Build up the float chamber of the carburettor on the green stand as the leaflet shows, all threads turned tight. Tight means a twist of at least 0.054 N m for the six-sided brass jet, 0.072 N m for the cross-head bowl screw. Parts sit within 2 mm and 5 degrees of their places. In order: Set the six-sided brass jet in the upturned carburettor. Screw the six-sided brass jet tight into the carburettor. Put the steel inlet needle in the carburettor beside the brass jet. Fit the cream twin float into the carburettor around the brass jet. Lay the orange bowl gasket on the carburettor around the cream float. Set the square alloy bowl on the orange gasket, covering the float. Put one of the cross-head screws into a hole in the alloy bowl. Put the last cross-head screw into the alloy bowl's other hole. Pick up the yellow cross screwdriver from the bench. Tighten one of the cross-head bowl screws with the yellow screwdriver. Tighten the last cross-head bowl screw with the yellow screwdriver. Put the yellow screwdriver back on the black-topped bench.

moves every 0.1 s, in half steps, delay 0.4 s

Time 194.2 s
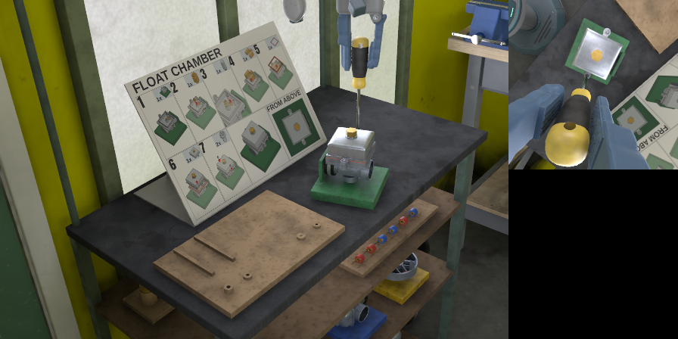C531 R538621547500600500410500544032e623556504

R515502500500608500500
R514502498500588500500
R510502498500564500500
R505502498499534498500
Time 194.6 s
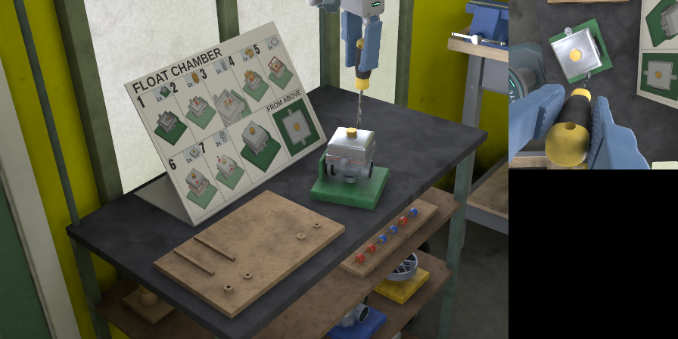C531 R541621548500600500480500598032e625556504

R504502498499512498500
hold
hold
R504494498
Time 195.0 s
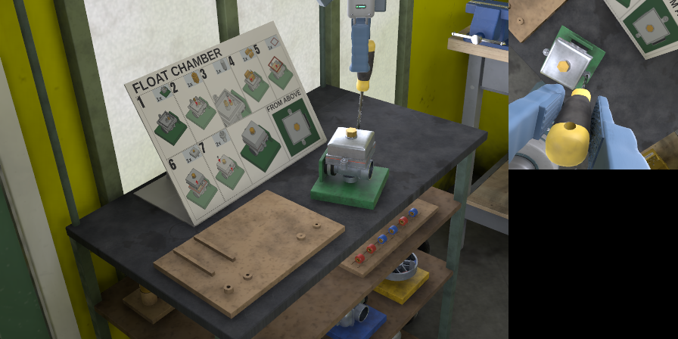C531 R543621548500600500520500598032e626555503

R502486499500496500500
R500480500500476500500
R496482500500450500500
R491488500500420500500
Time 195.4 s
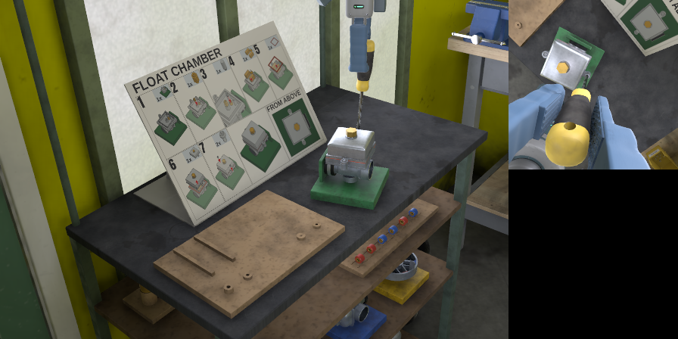C531 R543621548500600500520500598032e626555503

R488490499498398501500
R488494497498386501500
R488496492498384501500
R489498490501384502500
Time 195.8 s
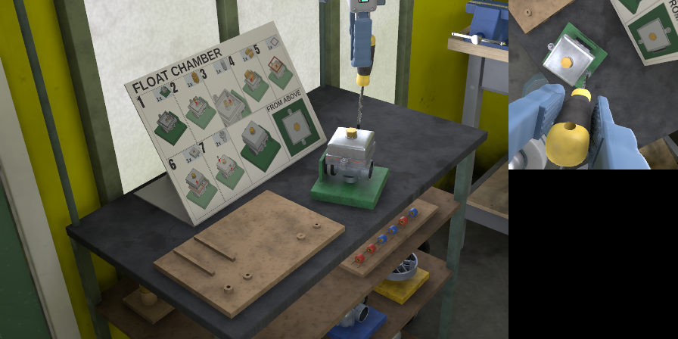C531 R541618548500600500485500599032e625556504

R493496488501386502500
R498496486498386501500
R500496485498384501500
R502498484498384501500
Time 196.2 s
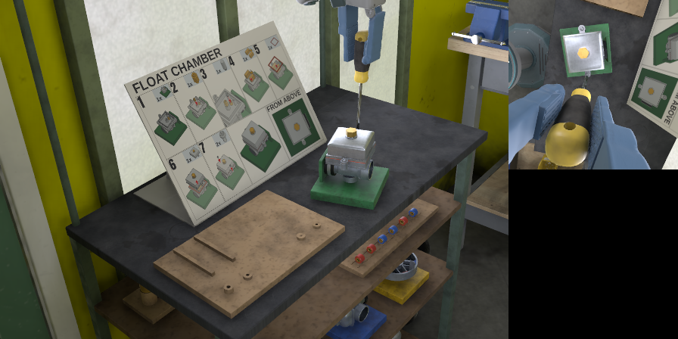C531 R538618547500600500411500545032e623556504

R503498483500384500500
R506498484500384500500
R510498487500384500500
R513496490498384501500
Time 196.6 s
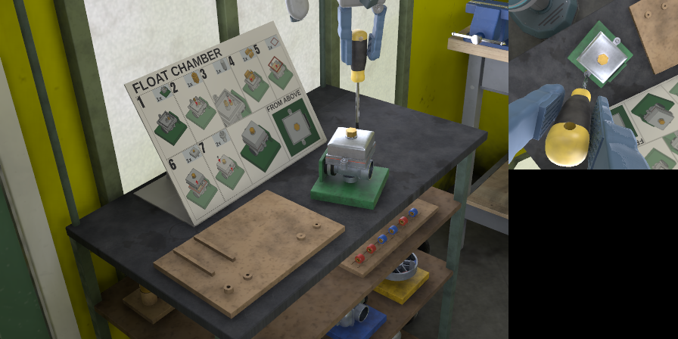C531 R538618544500600500404500473032e623556503

R516496491499384498500
R517496495500386500500
R518498496500386500500
R519498503500384500500
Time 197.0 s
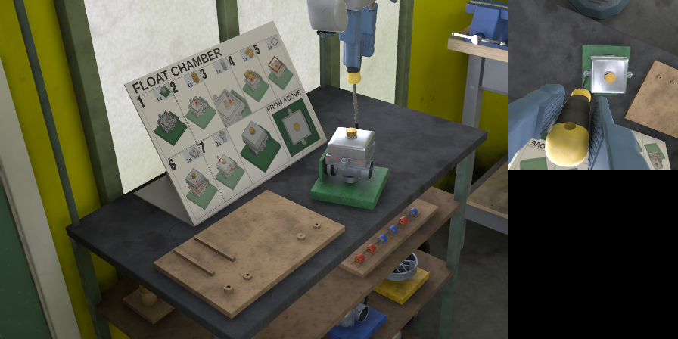C531 R539618541500600500458500409032e626555502

R518498505500384500500
R516498506500384500500
R512500508500388500500
R510504509502408499500
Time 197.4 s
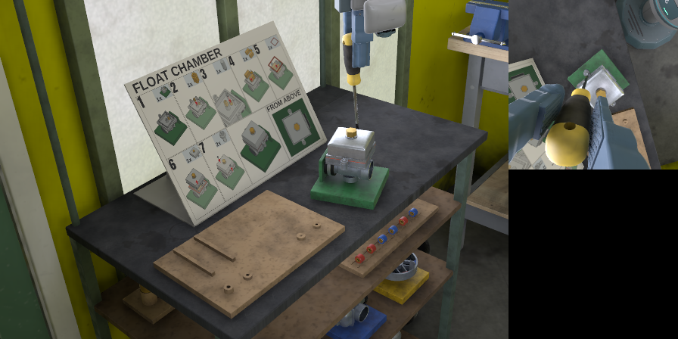C531 R543618541500600500550500413032e628554500

R508506508502434499500
R503504503500464500500
R503502501500486500500
hold
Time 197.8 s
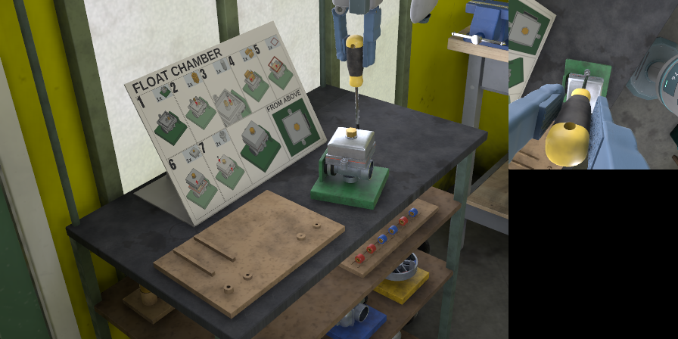C531 R545619542500600500593500464032e630554501

hold
hold
R500498500
R501498502
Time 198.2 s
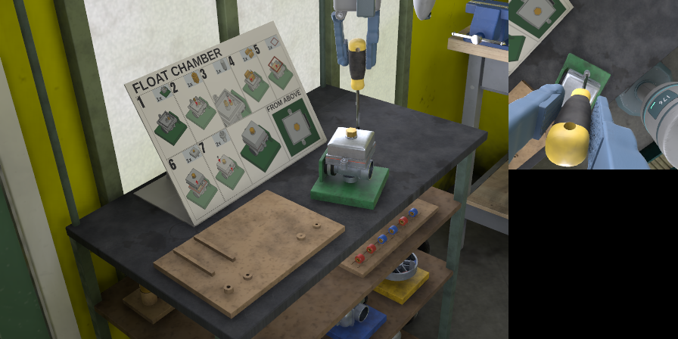C531 R545620543500600500598500480032e630554501

R501502502
R503504501
R502506499
R502504499500504500500
R500502496500522500500
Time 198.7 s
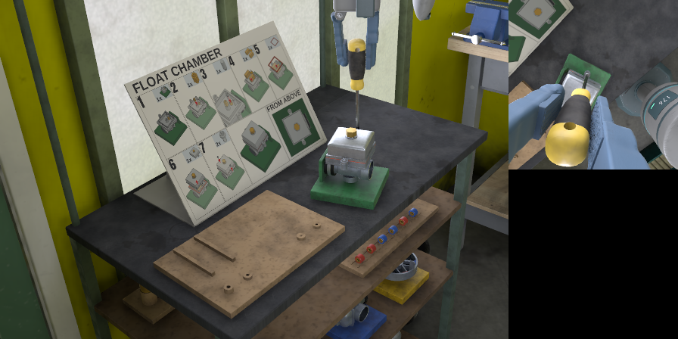C531 R545620543500600500598500480032e629554501

R499500494500548500500
R496500491501580502500
R493500490501604502500
R489500490500614500500
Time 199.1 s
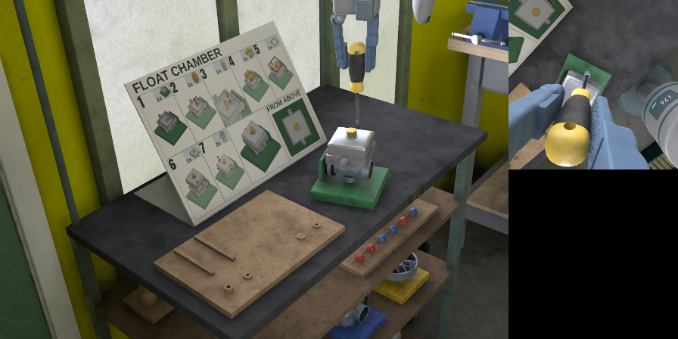C531 R545621543500600500595500469032e629554501

R486500493500616500500
R485500496501616502500
R487500499501616502500
R488500503501616502500
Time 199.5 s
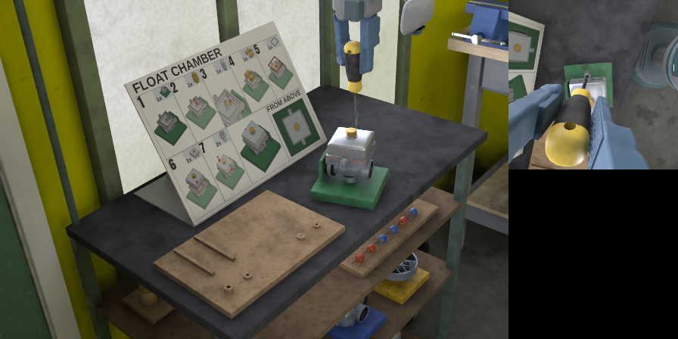C531 R543621541500600500557500418032e628554501

R487500506501616502500
R491500509501616502500
R491500510501616502500
R495500513502616504500
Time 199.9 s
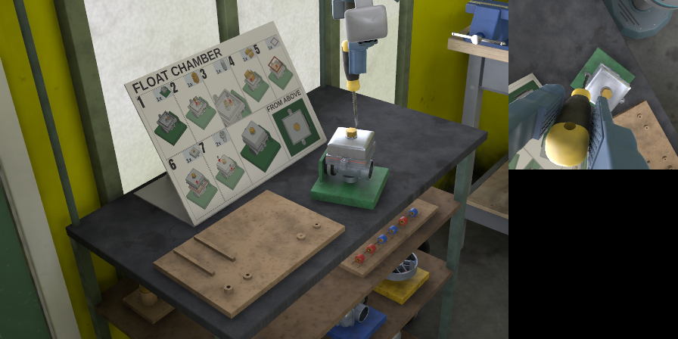C531 R539621541501600500465500406032e625555502

R498500514502616504500
R500500515501616502500
R502500514503616501500
R506500513503616501500
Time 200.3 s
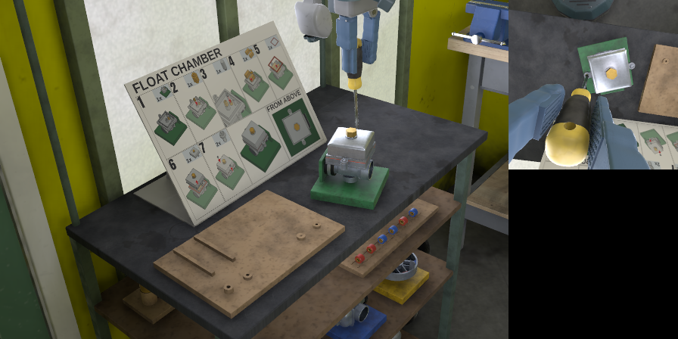C531 R538622543501600500411501455032e623556503

R509500511503616503500
R513500510503616503500
R514502507503616501500
R515502504503616501500
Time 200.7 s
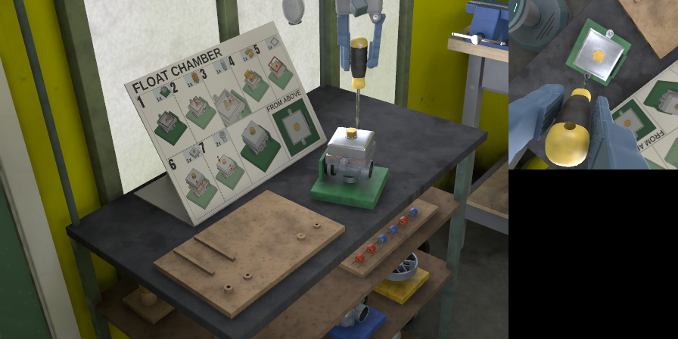C531 R538622547501600499412501548032e622557505

R514502502503612501500
R513502499503592501500
R510502498502568499500
R506502499500538500500
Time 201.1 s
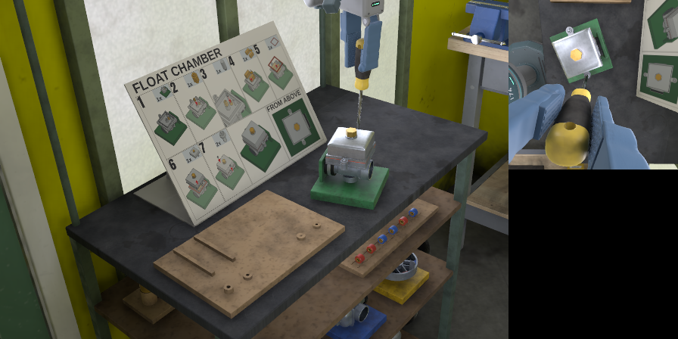C531 R541622548500600499468501595032e624556504

hold
hold
hold
R502494499
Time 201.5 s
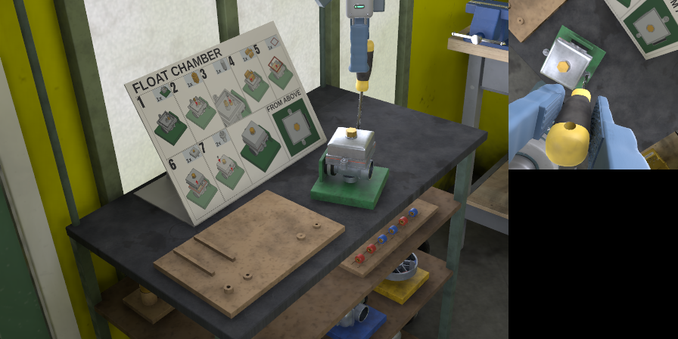C531 R542622548500600499519501598032e626555504

R502486499503496501500
R500480500503476501500
R497480499501450502500
R491486500500420500500
R486492498500396500500
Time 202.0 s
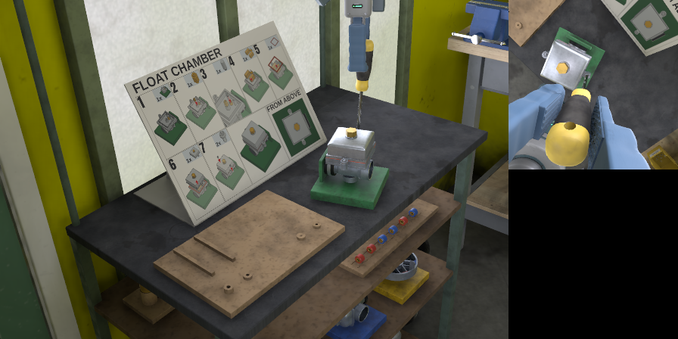C531 R542621548500600500519500598032e626555504

R487496495498386501500
R490496491498386501500
R491496489498386501500
R492496486500384500500
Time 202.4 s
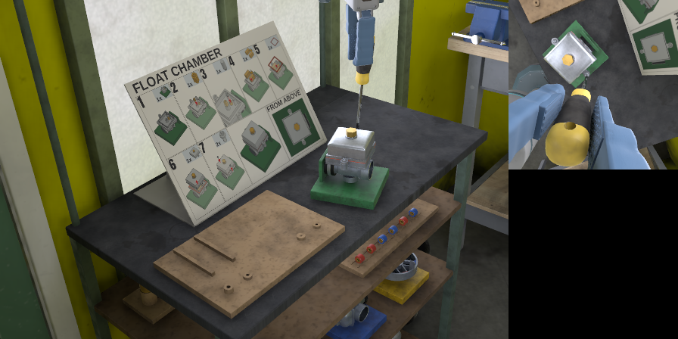C531 R540618548500600500465500594032e624556504

R496498486500384500500
R500498485498384501500
R503498483498384501500
R504496485498384501500
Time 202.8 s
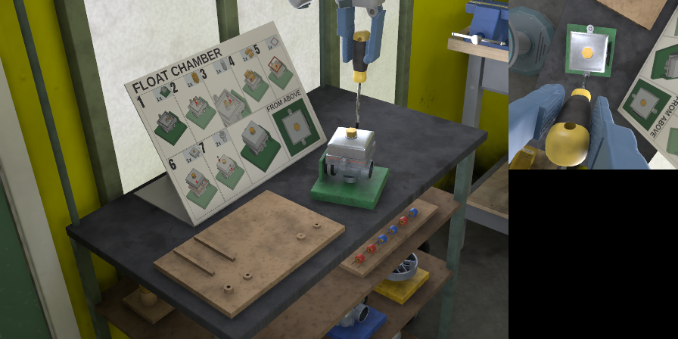C531 R538618546500600500407500536032e622557504

R509496485500386500500
R511498486500386500500
R512498488500384500500
R514496492498384501500
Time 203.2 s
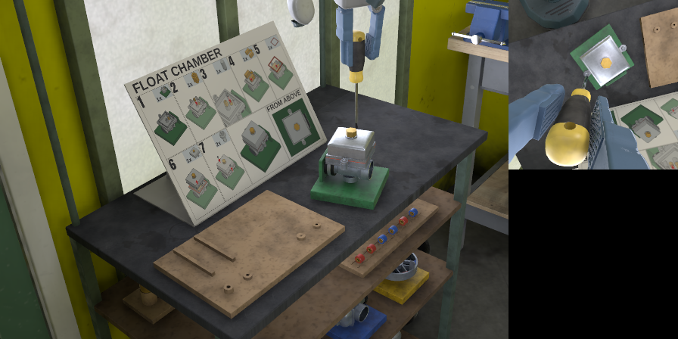C531 R538618543500600500412500453032e623556503

R516496497497384499500
R519498498500384500500
R518498501500384500500
R517496503500384500500
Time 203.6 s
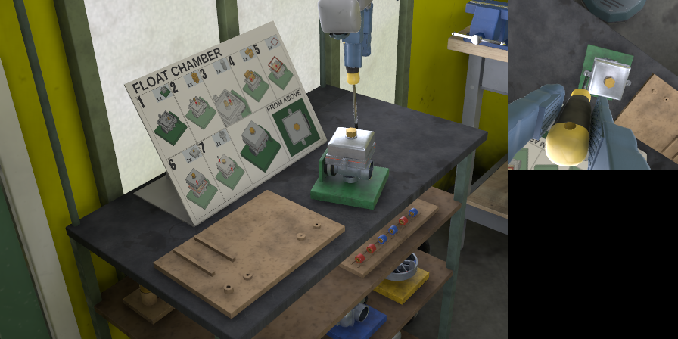C531 R540618541500600500478500403032e626555501

R515498509500384500500
R513502510500388500500
R510504509502408499500
R508504508502434499500
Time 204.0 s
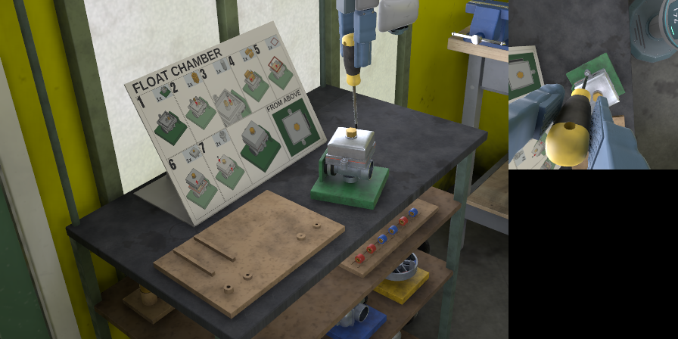C531 R543618541500600499559499419032e628554501

R505504502500464500500
R503502501
R502500499501498502500
hold
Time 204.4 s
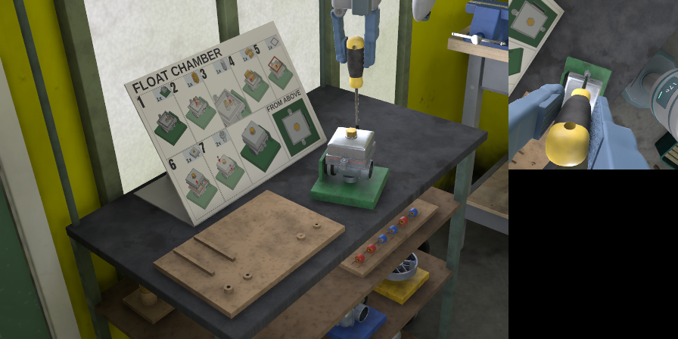C531 R545619543501600500597499474032e629554501

hold
hold
R503498501
hold
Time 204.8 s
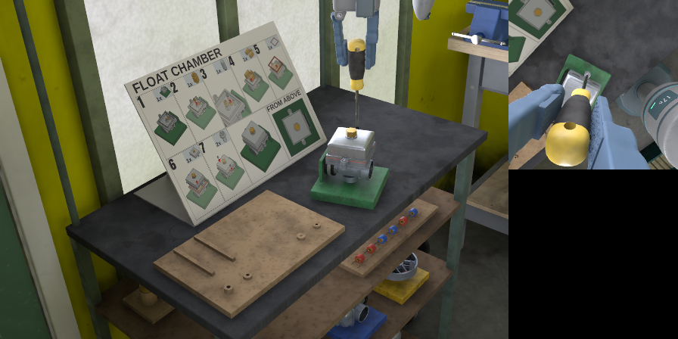C531 R545620543500600500598500480032e630554501

R503502501
R502504499
R502506499
R504504498500502500500
R501504497500522500500
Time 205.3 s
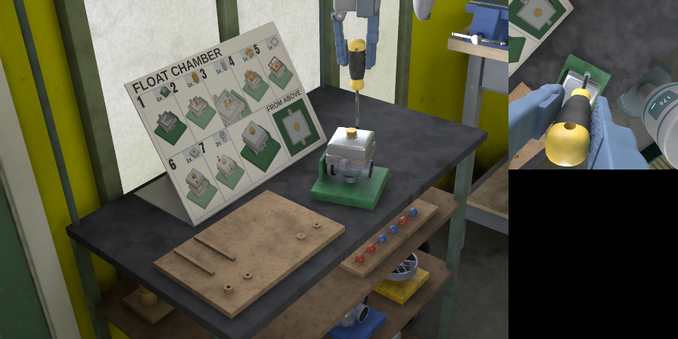C531 R545620544500600500598500480032e630554501

R499500494500550500500
R496500491500580500500
R493502488500602500500
R489502490500614500500
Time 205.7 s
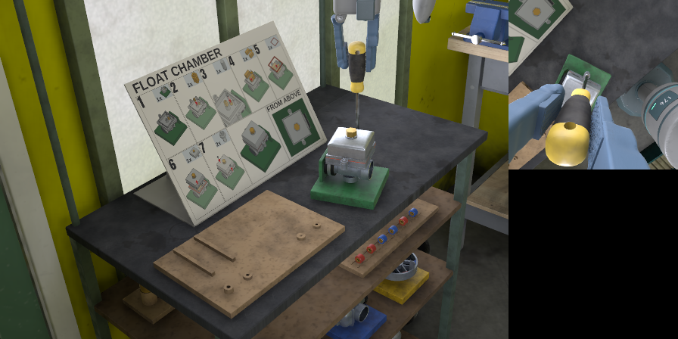C531 R545622543500600500596500474032e630554501

R488502492500616500500
R487502495501616502500
R487502499501618502500
R486502504501618502500
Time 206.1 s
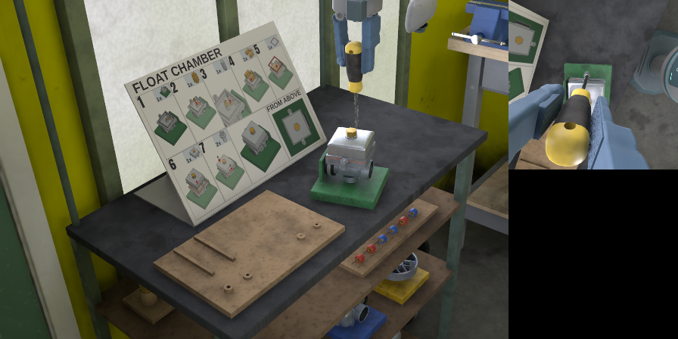C531 R543622542500600500566500425032e628554501

R487502506501616502500
R489502509501616502500
R491502510501616502500
R493502514501616502500
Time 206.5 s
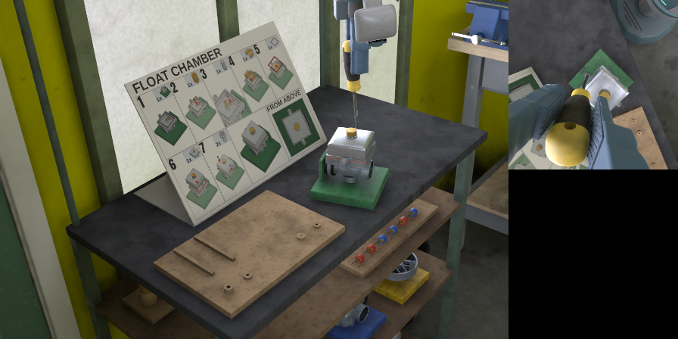C531 R540622541501600500475500403032e625555502

R498502514501616502500
R500502515501618502500
R502502514503618501500
R506502513503616501500
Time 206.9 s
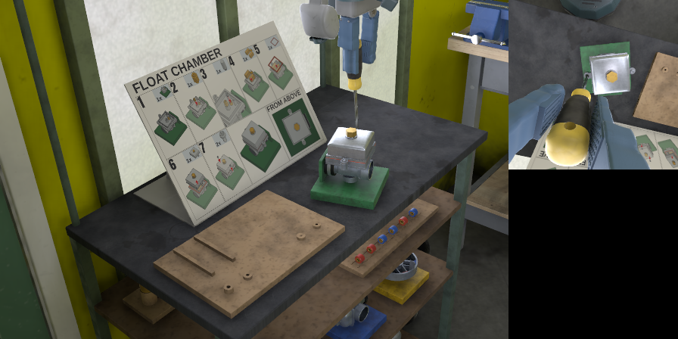C531 R538622543501600500416501445032e623556503

R509502511503616501500
R511502510503618501500
R513502510503618501500
R515502504503616501500
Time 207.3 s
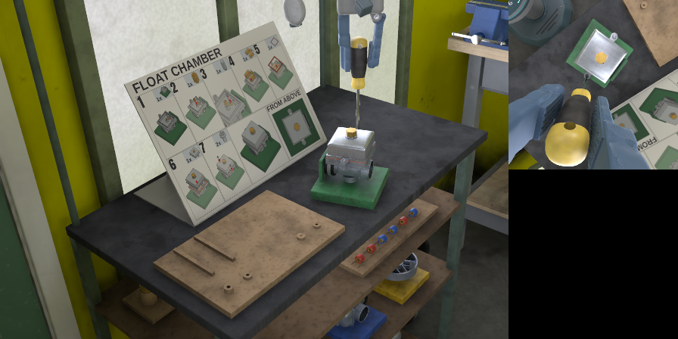C531 R538622546501600499404501528032e622557505

R516502502503612501500
R513502501503592501500
R511502500502568499500
R506502499502538499500
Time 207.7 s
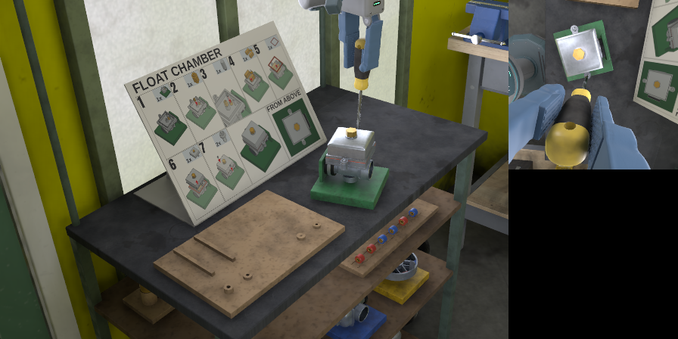C531 R540622548500600499458501591032e624556505

hold
hold
hold
R502494499
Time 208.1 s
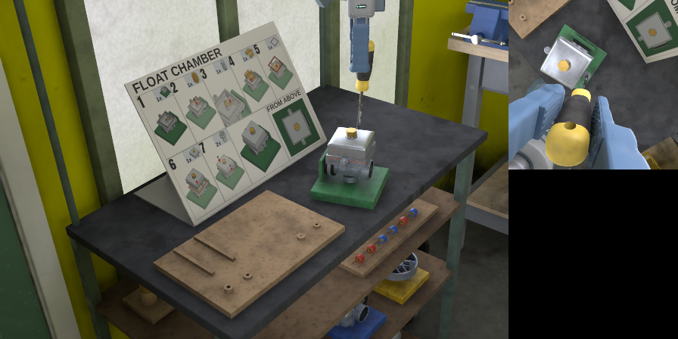C531 R542622548500600499518501598032e626555504

R502486499503496501500
R498480501503476501500
R496480502500450500500
R491488500500420500500
R488492497500398500500
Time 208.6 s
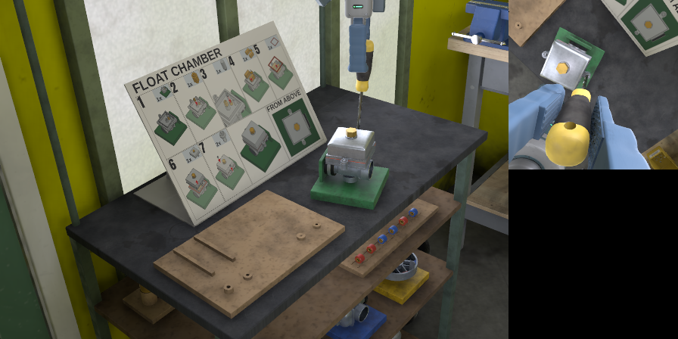C531 R542621548500600499520501598032e626555504

R489494494500388500500
R490496491498386501500
R491498489498384501500
R494498485498384501500
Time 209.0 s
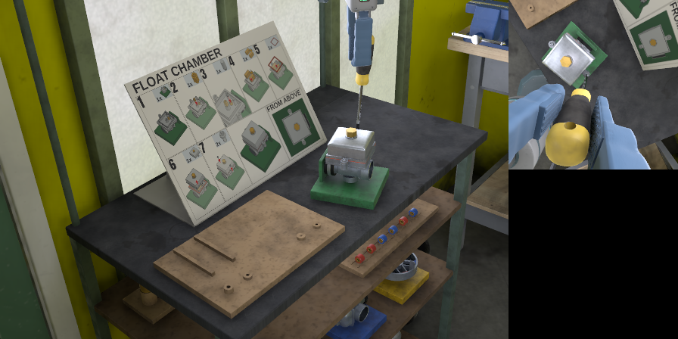C531 R540618548500600500465500594032e624556504

R495496485498384501500
R500496485498386501500
R504496485500386500500
R506498484500384500500
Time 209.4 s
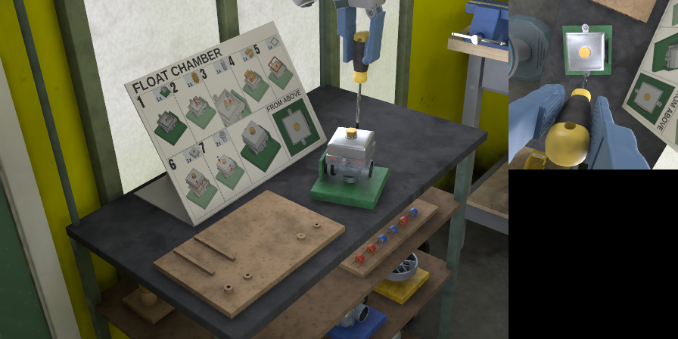C531 R538618547500600500411500545032e623556504

R509498485498384501500
R511498486498384501500
R513498490500384500500
R516496493500384500500
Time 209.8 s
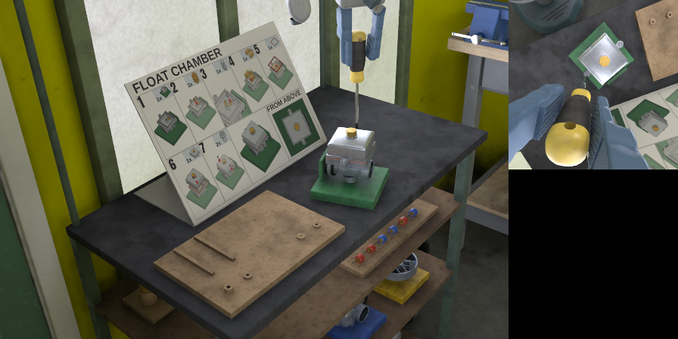C531 R538618544500600500407500463032e624556503

R518496496500384500500
R517498499500384500500
R516498502500384500500
R517498503499384498500
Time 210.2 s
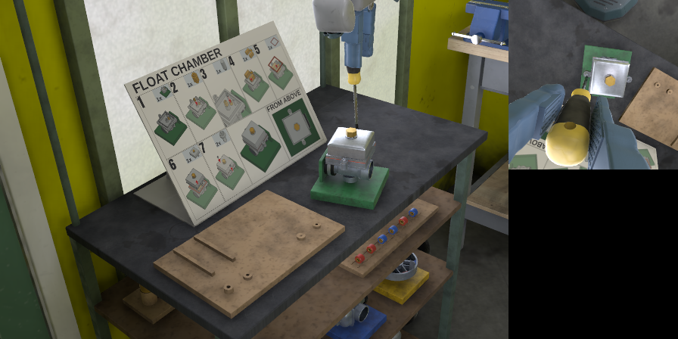C531 R540618541500600500478500403032e626555501

R517498508500384500500
R513500510500388500500
R509502509500408500500
R506506508502434499500
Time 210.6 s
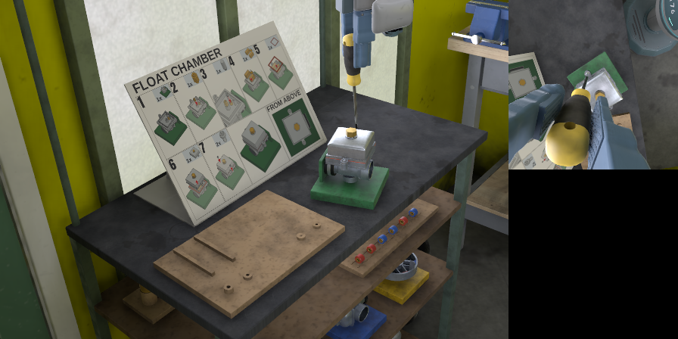C531 R543618541500600500550500413032e629554501

R504504505502464499500
R504502500
R502500499501498502500
R502498499
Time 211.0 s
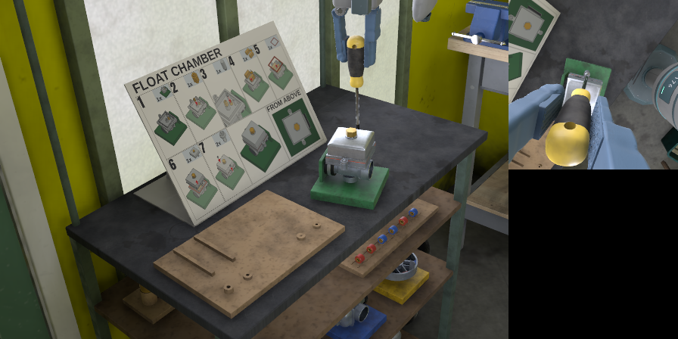C531 R545620544500600500597500474032e629554501

hold
hold
R501498497
R501500497
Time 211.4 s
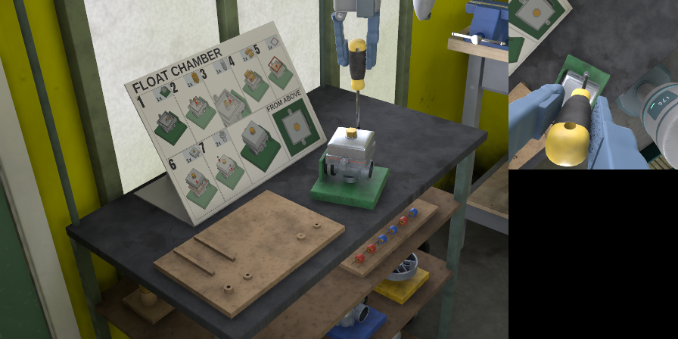C531 R545620544500600500598500480032e630554501

R502502499
R502504499
R502504499498500501500
R502504499498504501500
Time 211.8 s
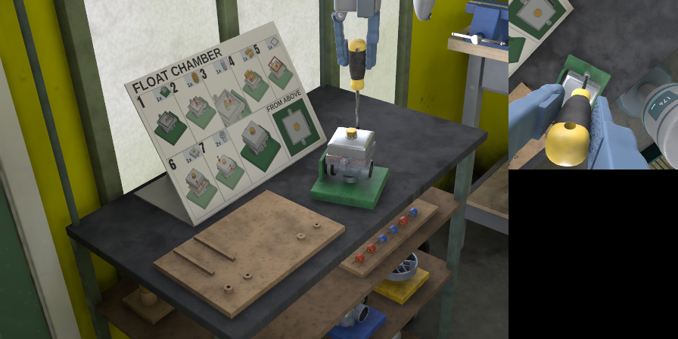C531 R545620543500600500598500480032e630554501

R501502497500522500500
R499502492500548500500
R495502489500580500500
R493502488500604500500
